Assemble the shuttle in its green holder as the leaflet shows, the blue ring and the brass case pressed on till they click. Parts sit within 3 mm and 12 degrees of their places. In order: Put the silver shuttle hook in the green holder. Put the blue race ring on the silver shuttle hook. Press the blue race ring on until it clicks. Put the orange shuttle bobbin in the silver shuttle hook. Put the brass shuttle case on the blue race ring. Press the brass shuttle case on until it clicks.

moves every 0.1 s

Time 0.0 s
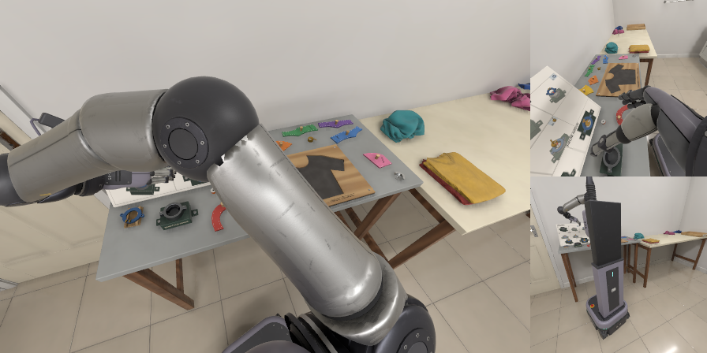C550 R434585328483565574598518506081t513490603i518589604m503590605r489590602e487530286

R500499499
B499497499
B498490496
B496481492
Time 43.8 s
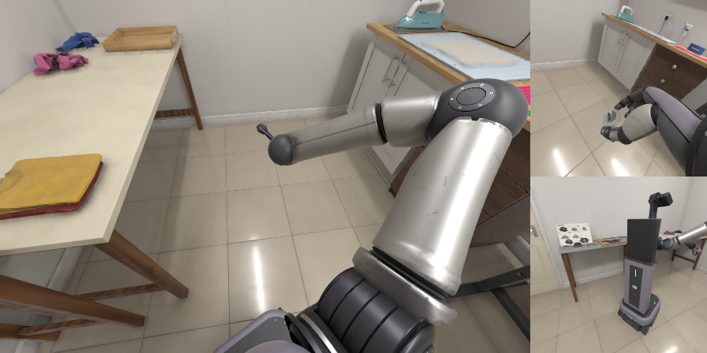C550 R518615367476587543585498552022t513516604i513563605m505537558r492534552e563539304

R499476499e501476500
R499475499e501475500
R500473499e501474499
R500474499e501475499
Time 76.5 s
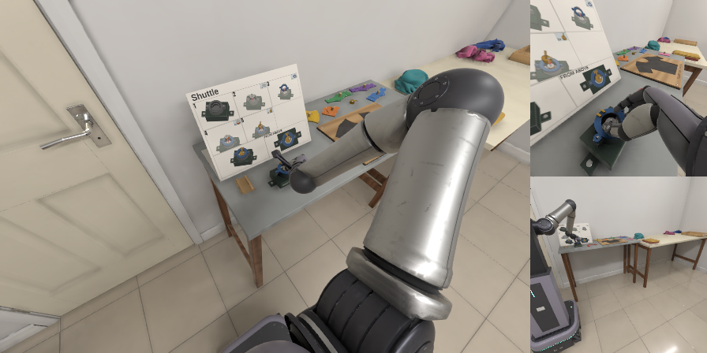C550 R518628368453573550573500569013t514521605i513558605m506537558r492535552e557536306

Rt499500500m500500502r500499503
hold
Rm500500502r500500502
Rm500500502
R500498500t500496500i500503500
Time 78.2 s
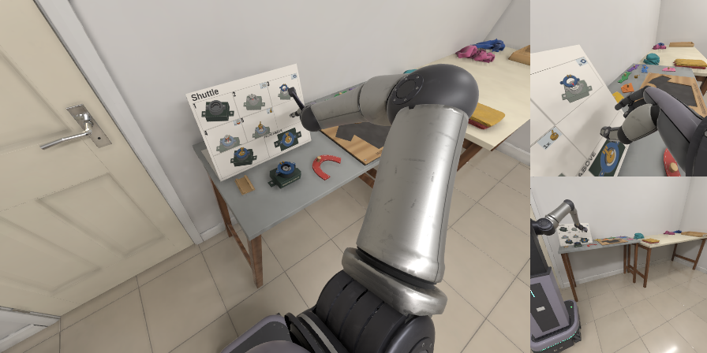C550 R529603410451560564579499561024t513514605i513565606m506536563r492534555e551536308

R505494518
hold
hold
hold
hold
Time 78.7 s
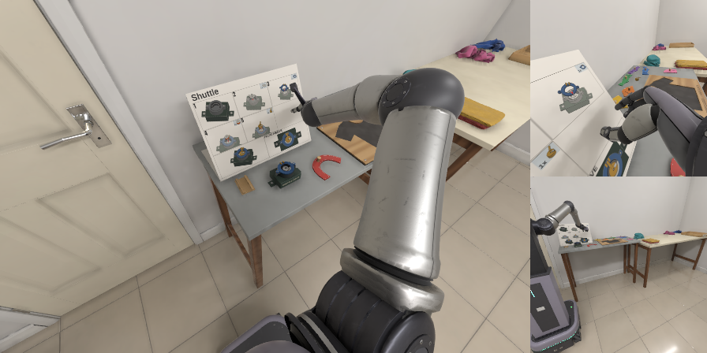C550 R529602414451559565579498561024t513514605i513565606m506536563r492534555e550538310

R499500499
B501496500
B502488500
B503479500
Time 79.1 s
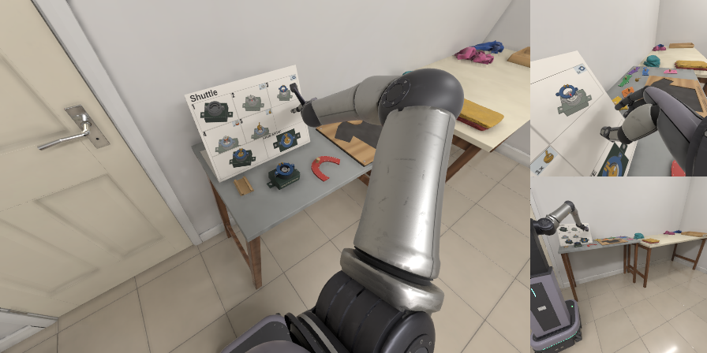C550 R530602414452559565579498561024t513514605i513565606m506536563r492534555e550539310

B504470500
B505462500
B506456500
B507450500
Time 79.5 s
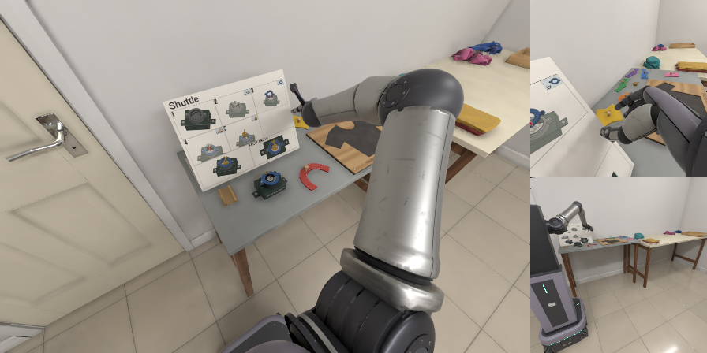C550 R530602414451559565579498561024t513514605i513565606m506536563r492534555e548539309

B507444500
B508439500
B509435500
B509433500
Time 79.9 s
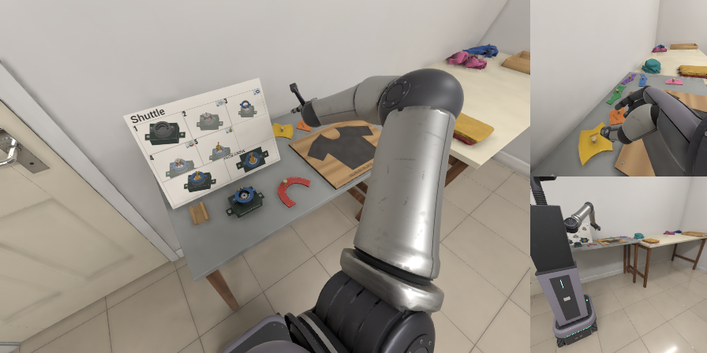C550 R530602414451559565579498561024t513514605i513565606m506536563r492534555e547539308

B509432500
B510431500
B510432500
B509434500
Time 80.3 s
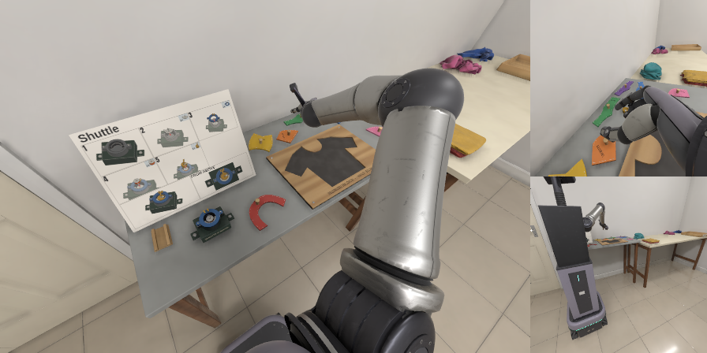C550 R529602414451559565579499561024t513514605i513565606m506536563r492534555e547538308

B508437500
B508441500
B508446500
B507452500
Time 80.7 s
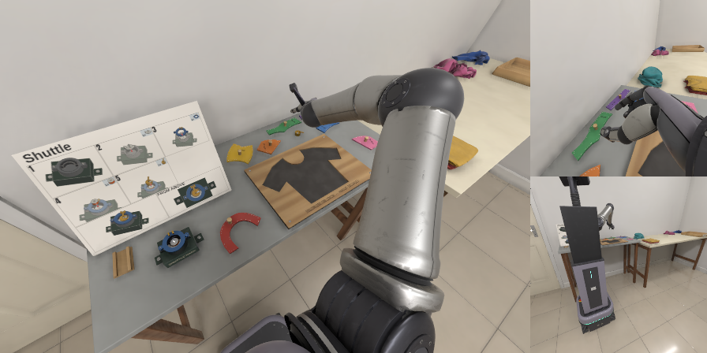C550 R529602414451559565579499561024t513514605i513565606m506536563r492534555e547538308

B505459500
B504467500
B504474500
B503482500
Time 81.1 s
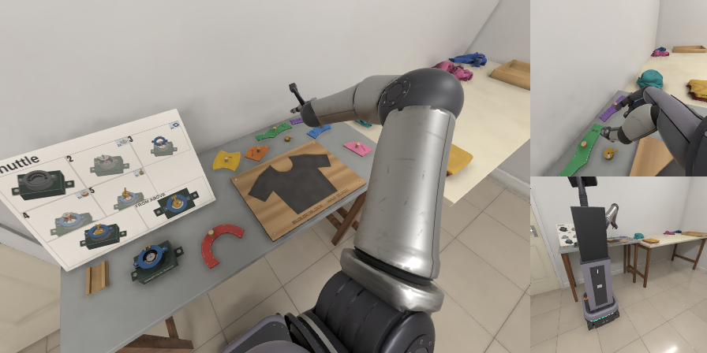C550 R529602414451559565579499561024t513514605i513565606m506536563r492534555e548538309

B501491500
hold
hold
hold
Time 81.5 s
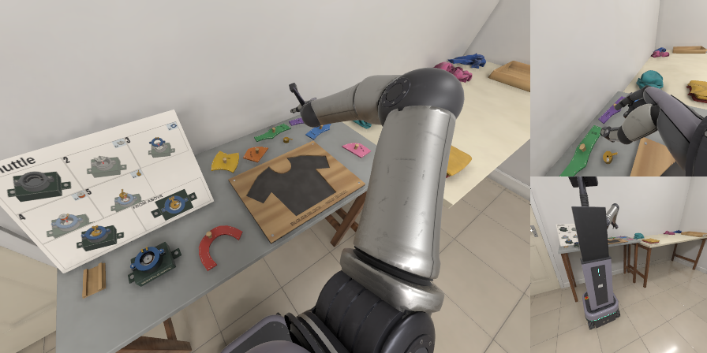C550 R529602414451559565579498561024t513514605i513565606m506536563r492534555e550538310

hold
hold
hold
hold
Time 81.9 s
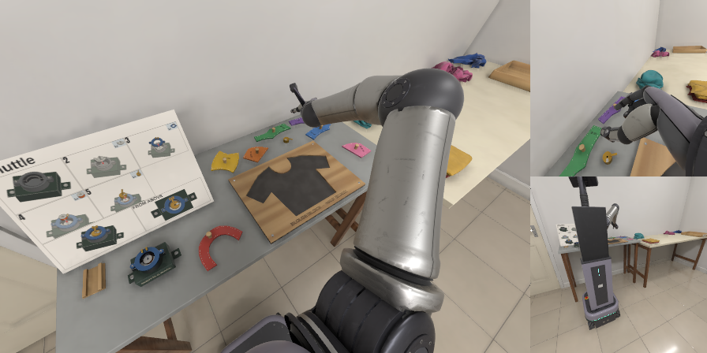C550 R529602414451559565579498561024t513514605i513565606m506536563r492534555e550538310

R498509500t500502500i500499500
R497520501t500508499i500493499m500500499
R495533503500501500500t500501500i500498500
R493540504
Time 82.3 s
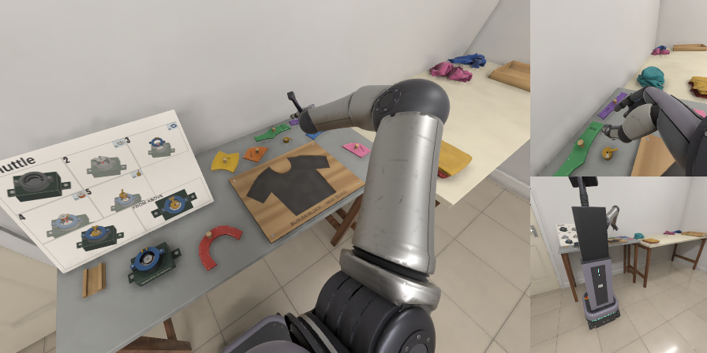C550 R528611415452559565580499561018t513518604i513561605m506536562r492534555e550543313

R491547504
R490552505500501500500t500499500m500500501
R491551504
R491546504500501500500
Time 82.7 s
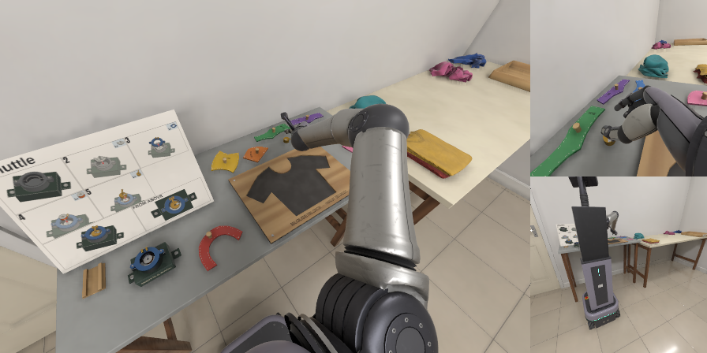C550 R525629417453559565580499560021t513516604i513563605m506536563r492534555e547556319

R493537503
R494530502
R496521500
R498514499
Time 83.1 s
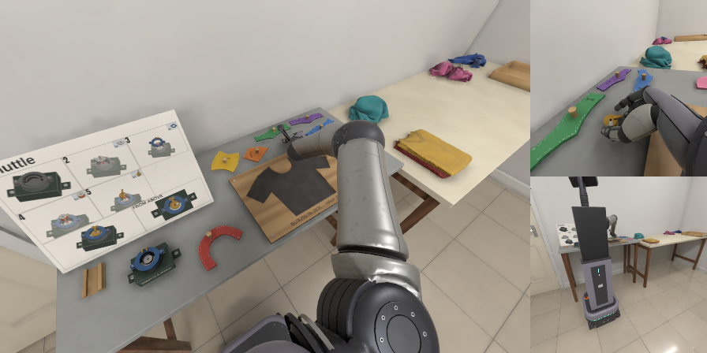C550 R523640418453559565581499559021t513516604i513563605m506536563r492534555e543565322

R499507499
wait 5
R500498499
hold
hold
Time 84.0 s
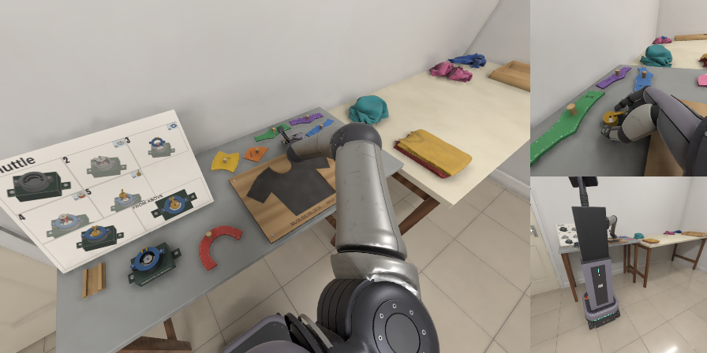C550 R523641418453559565581499559021t513516604i513563605m506536563r492534555e542567322

R500498499
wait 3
R500500499501501500500t500505500i500495500
R499500499501502500500
R499500499t500505500i500494500
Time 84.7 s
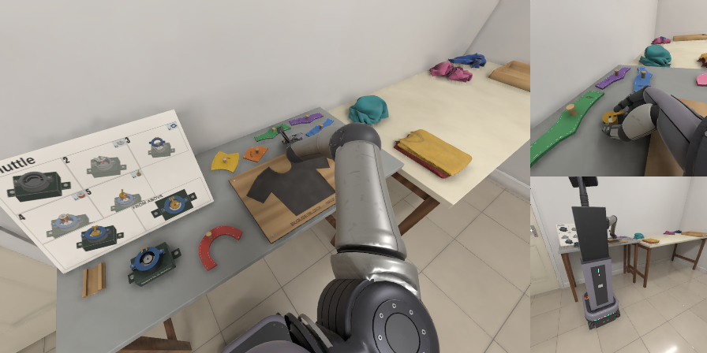C550 R523641418454558567581498558015t513520604i513559606m506536563r492534555e542567323

Rt500504500i500494500
Rt500504500i500494500
Rt500500499i500498500
Rt500505499i501495498m500500498r500500499
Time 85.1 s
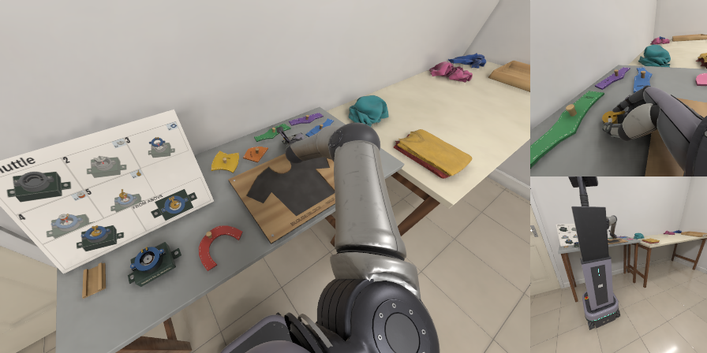C550 R523641418454558567582498558012t513521604i513556606m506536563r492534555e541567323

Rm500500497r500500498
R499494498500499500500t500507499i500494498
R497488495500498500500i500495499m500500497r500500498
R492480488500494500500m500500497r500500498
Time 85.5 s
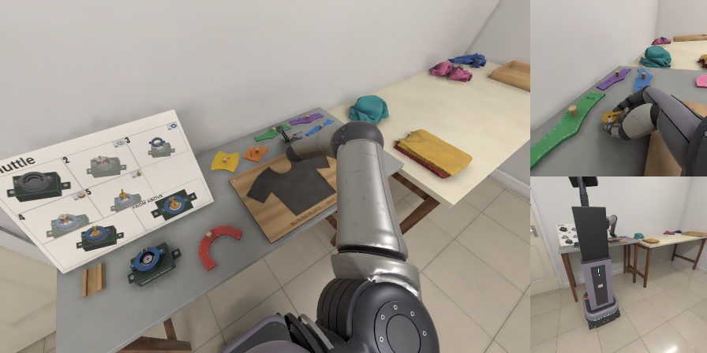C550 R522639417453559566580498559010t512523604i513555605m506536559r492534553e542566322

R485474480500488500500t501505499r500500498
R476472467500480500500
R467472456500473500500
R461476447500469500500m500500499r500501499
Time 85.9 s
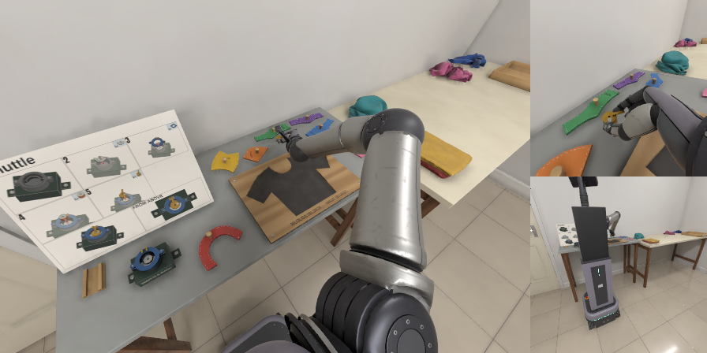C550 R513630405438559552563498578010t513523604i513555605m506536557r492534551e553557318

R457479444500466500500
R455484443500465500500
R454486443500464500500
R453489442499465500500
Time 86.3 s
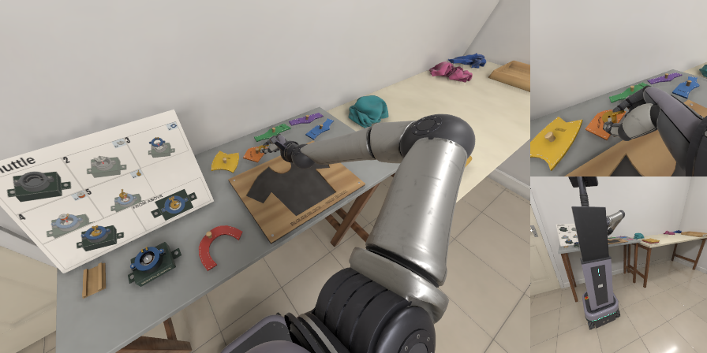C550 R497624384422559522525498597010t513523604i513555605m506536557r492535550e566555310

R453491442499464500500
R453492442500464500500
R453493443500464500500
R453495443500465500500
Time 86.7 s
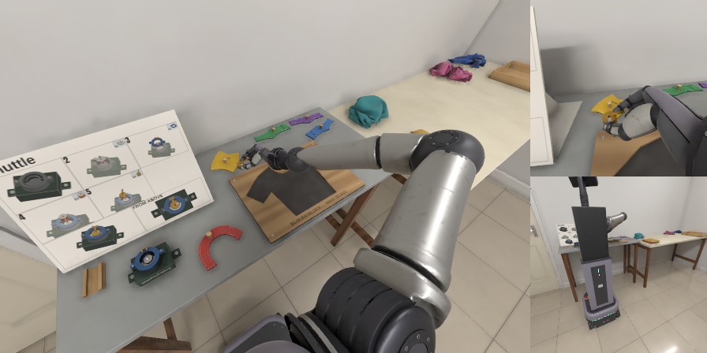C550 R479621362421559486482498598010t513523604i513555605m506536557r492535550e572560308

R453496443500465500500
R452497442500465500500
R452497442499465500500
R451498442499464500500
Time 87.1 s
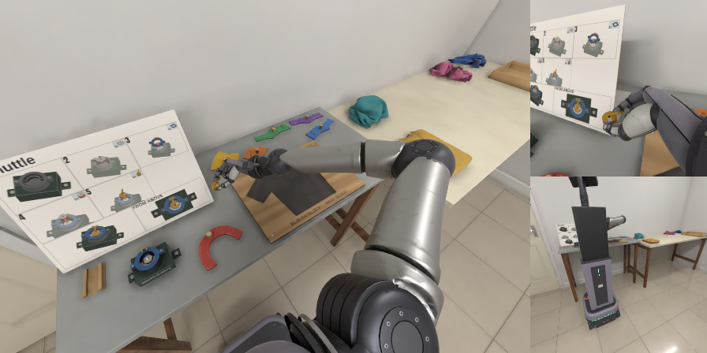C550 R462621340434560454442499582010t513523604i513555605m506536557r492535550e569568312

R451499441499464500500
R450500441499465501500
R449501441499465501500
R449502440500465501500
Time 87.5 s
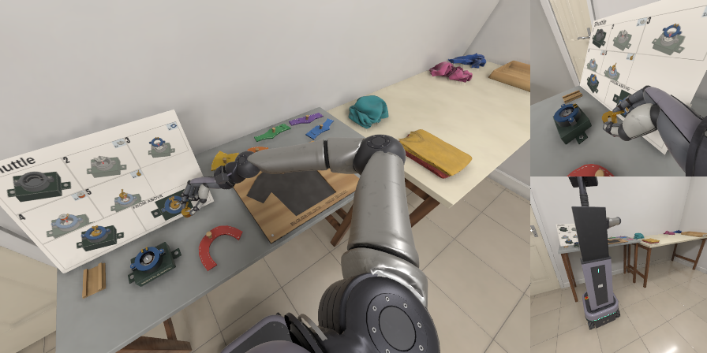C550 R445621319460559430413499549010t513523604i513555605m506536557r492535550e554572320

R450504440500466500500
R454506444500469500500
R459507450500472500500
R468509461500478500500t499505499
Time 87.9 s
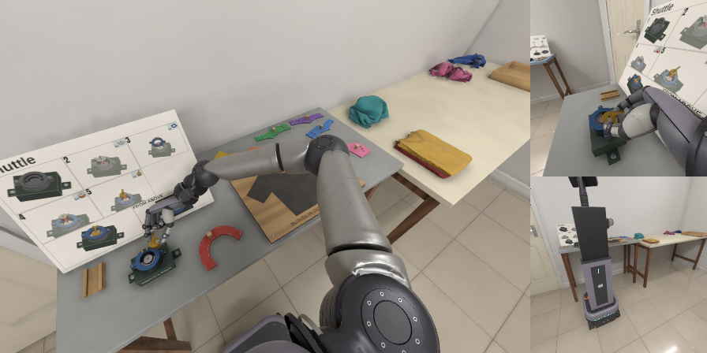C550 R431623299490559420401499512010t513523604i513555605m506536557r492535550e531575324

R477510472500484500500
R487508483
hold
hold
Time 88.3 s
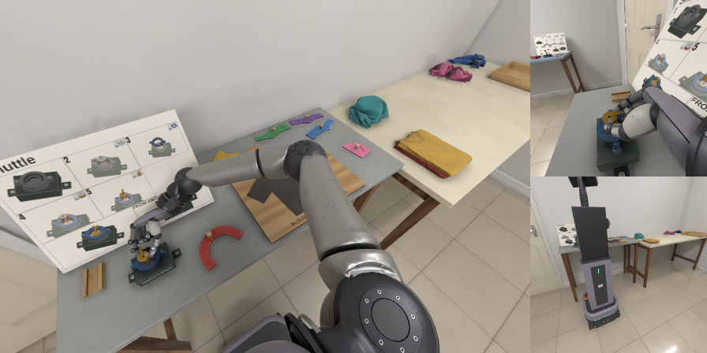C550 R426626294498559419400499502010t512523604i513555605m506536557r492535550e520578323

hold
R500499500500500500500
hold
R500500500499501500500
R500502501497504498500
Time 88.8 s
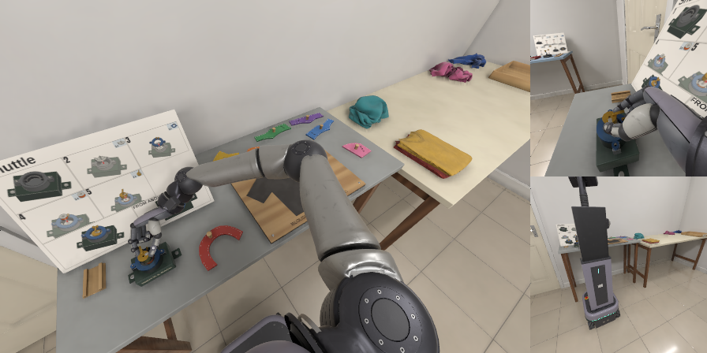C550 R426626294498559419400499502010t512523604i513555605m506536557r492535550e520578323

R500504502496505497500
R500505501
R500506500
R500507499
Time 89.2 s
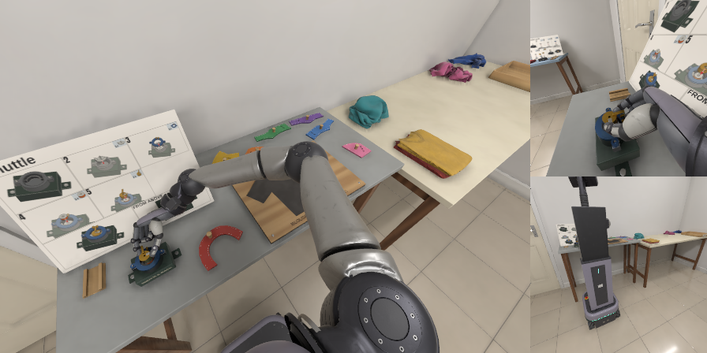C550 R426627295496556417400502506010t512523604i513555605m506536557r492535550e521579323

R499506499t502505499
hold
hold
hold
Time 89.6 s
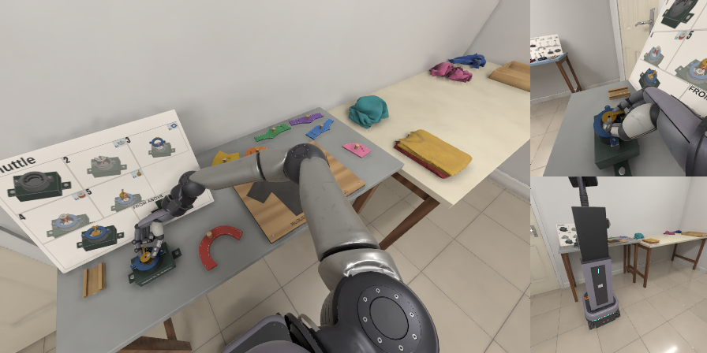C550 R426629295496556417400502506010t513523604i513555605m506536557r492535550e520580323

hold
hold
R500500499
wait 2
R500500498501499501500
R500500498501498502500t499505499
R500500498501498502500i501496499
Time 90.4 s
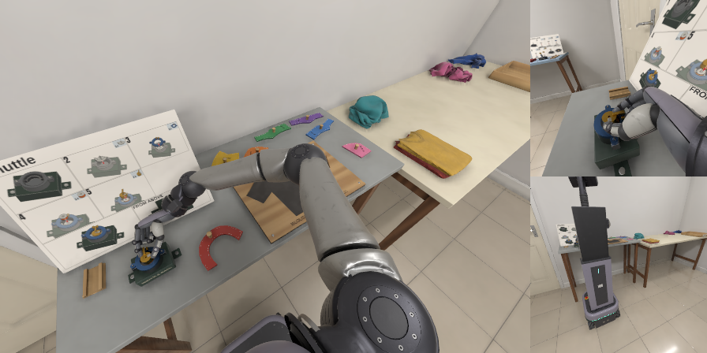C550 R426629294496556417400501505010t513523604i513555605m506536557r492535550e520581323

hold
Rm500500501
hold
hold
Rt499502500i500498500
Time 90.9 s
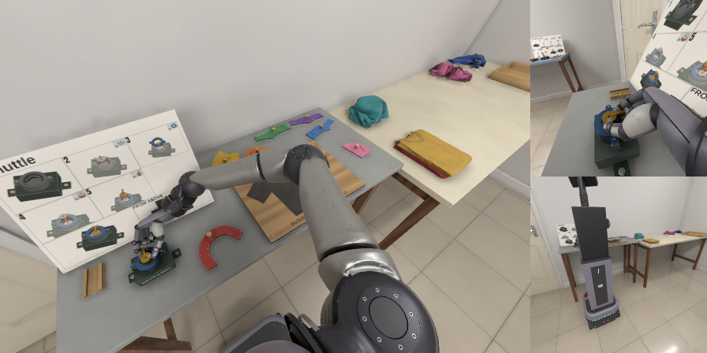C550 R426629294496556418400500504010t513523604i513555605m506536557r492535550e520581323

Rt499500500i500499500m500500499
Rt500498500i500501500
Rt500497500i500503500
Rt500496500
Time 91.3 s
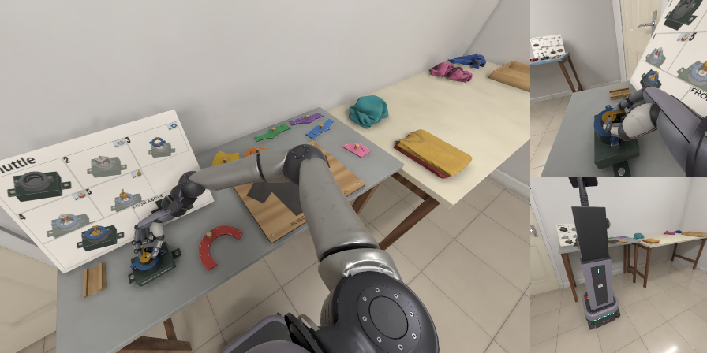C550 R426629294496556418400500504011t513522604i513556605m506536556r492535550e520581323

Ri500503500
Rt500496500
Rt500497500i500502500
R500497499501499500500i500502500
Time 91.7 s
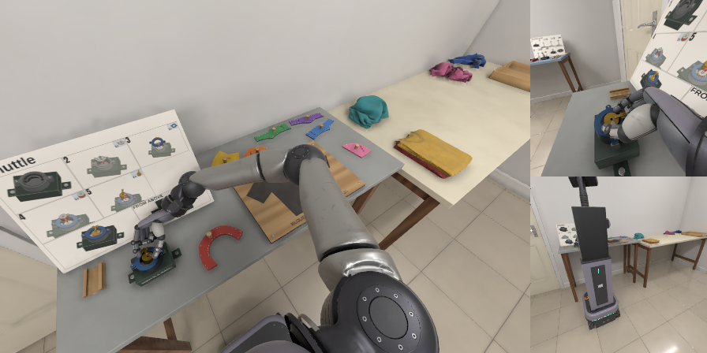C550 R426629294496556418400500504016t514519604i513559605m506536556r492535550e520581323

R499493499501497500500t499498500i500502500
R498491498501491499500t499500500m500500501r500500501
R496491496501484499500m500500504r500499503
R495494495502480498500t500501500m499500505r500499504
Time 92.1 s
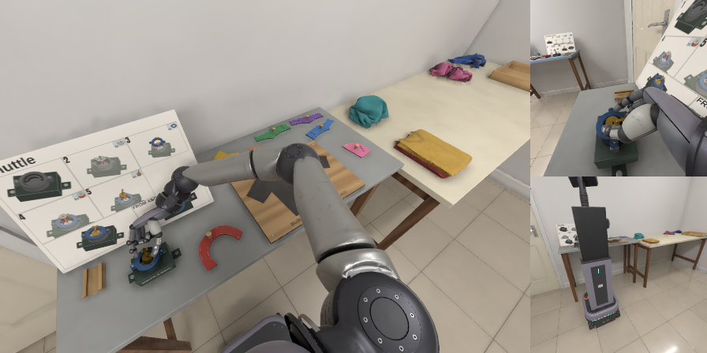C550 R426627294508558419400501491018t513518604i513560605m506536559r492534552e516580323

R495499495502480498500t500501500i500499500
R497502496502484499500r500500502
Rm500500501
Rr500500501
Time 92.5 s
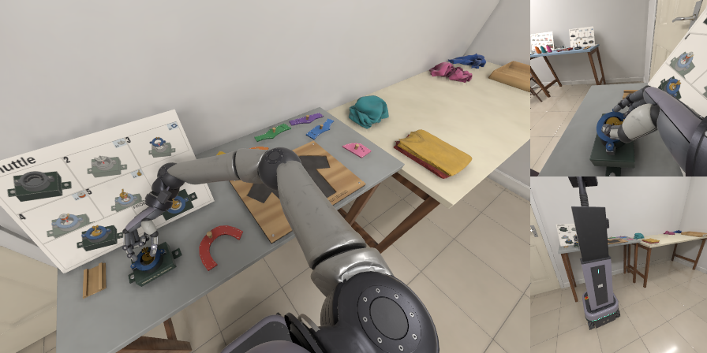C550 R426627293522559422403502474017t513519604i513560605m505536561r492534555e507580320

hold
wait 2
Rt500508500i500492500
Rt500504499i500495499
Rt501518495i502482494m500500499r500500498
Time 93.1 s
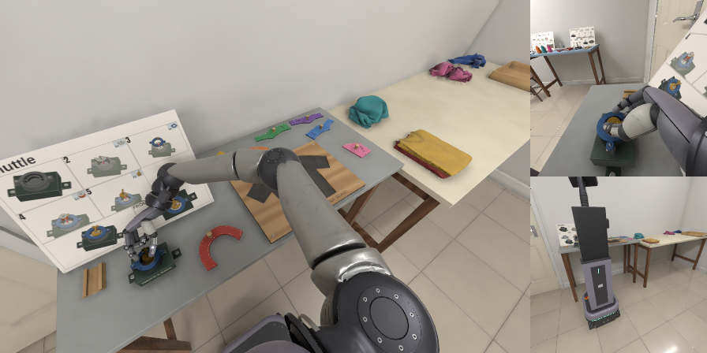C550 R426627293522559422403502474010t513523604i513555605m505536562r492534555e507580320

Rt500503500i500495500m500500501r500500501
Ri499500501r500500501
Rt499497503i499503503r500500501
Rt500501501
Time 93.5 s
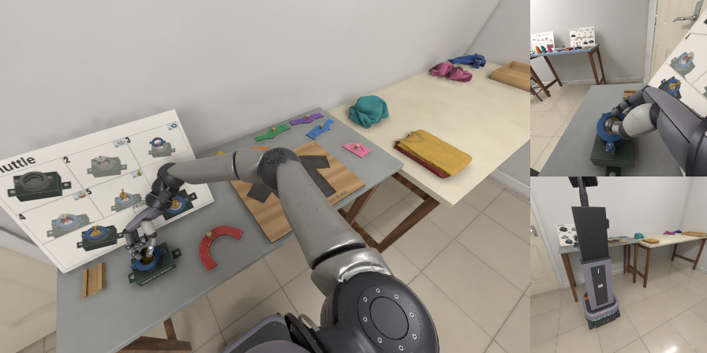C550 R426627293522559422403502474004t513527604i513550605m505536562r492534556e507580320

Rt501512496i502488496m500500499r500500499
Rt500502500i500499500m500501500
hold
R500500499500503501500
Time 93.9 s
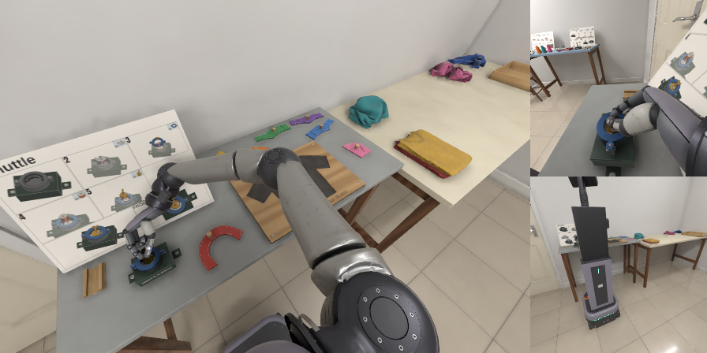C550 R426627293522559422403502474000t513531604i514547605m505537562r492534555e507580320

R501501500500509502500r500500501
R502503500499511503500
R502503500499508502500
R500503499500500501500e501508500
